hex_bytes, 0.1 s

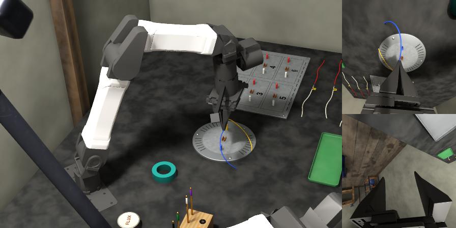R 259 894 675, 57 72 40, -43 -16 89, 75. L 91 932 1183, 8 99 11, -91 3 41, 0. Camera 1017, -3 60 80, 100 5 0

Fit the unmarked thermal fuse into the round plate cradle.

8008008008008008000007E88458947DF81F813FFF
